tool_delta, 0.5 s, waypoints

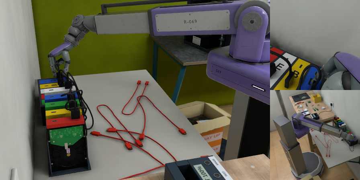R -303 499 1190, 9 93 -37, -95 -4 -32, 1, tips 15 33 122, 15 66 122, 7 32 70, -8 29 63, -17 31 56. Base. Camera 604, 1 43 90, 100 -2 0

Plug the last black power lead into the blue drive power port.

R502500502500478500499t501519493i503480494m500500500r500500499l500500501 B500500500
